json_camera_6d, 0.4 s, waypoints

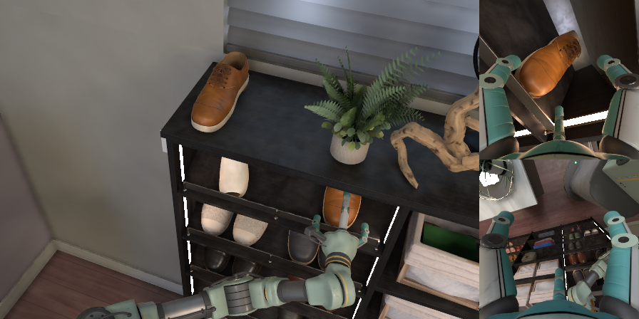R 82 488 780, -3 71 70, -41 -65 64, 142, tips 0 -82 147, 71 41 147, -71 41 147. L 272 145 1249, 23 -64 73, 0 -75 -66, 128, tips 0 72 147, 62 -36 147, -62 -36 147. Camera 2396, 3 -71 -70
{"right": {"position": [0.082, 0.488, 0.780], "rotation": [-0.910, 0.272, -0.313, -0.414, -0.648, 0.639], "gripper": 0.142, "thumb": [0.000, -0.082, 0.147], "index": [0.071, 0.041, 0.147], "middle": [-0.071, 0.041, 0.147]}, "left": {"position": [0.272, 0.145, 1.249], "rotation": [-0.974, -0.152, 0.169, 0.002, -0.749, -0.663], "gripper": 0.128, "thumb": [0.000, 0.072, 0.147], "index": [0.062, -0.036, 0.147], "middle": [-0.062, -0.036, 0.147]}}

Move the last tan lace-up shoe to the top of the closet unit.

{"right": {"position": [0.082, 0.488, 0.780], "rotation": [-0.910, 0.273, -0.312, -0.414, -0.648, 0.640], "gripper": 0.142, "thumb": [0.000, -0.082, 0.147], "index": [0.071, 0.041, 0.147], "middle": [-0.071, 0.041, 0.147]}, "left": {"position": [0.296, 0.082, 1.336], "rotation": [-0.974, -0.152, 0.169, 0.002, -0.749, -0.663], "gripper": 0.125, "thumb": [0.000, 0.072, 0.146], "index": [0.062, -0.035, 0.146], "middle": [-0.062, -0.036, 0.147]}}
